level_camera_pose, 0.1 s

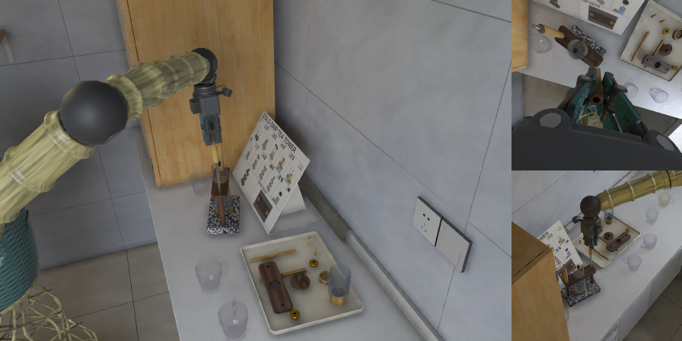R -159 624 1189, 3 100 1, 35 0 -93, 13. Camera 1775, -2 53 85, 100 4 0
R460656547503600501535500407013

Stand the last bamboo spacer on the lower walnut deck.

R461657547501600500535500407008
